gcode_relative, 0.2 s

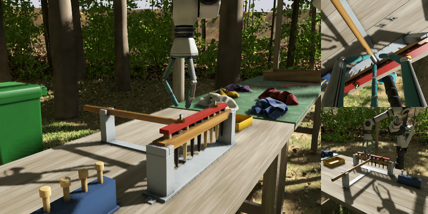R 301 -616 188, 0 -1 -100, -91 41 -1, 32, tips 0 -22 199, 19 11 200, -19 11 200. Base. Camera 636 206 369, -29 -93 -21, -95 30 -1

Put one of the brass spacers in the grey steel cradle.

G91 G1 X20.3 Y43.5 Z11.0 A-0.1 B0.4 C10.9 S32.1
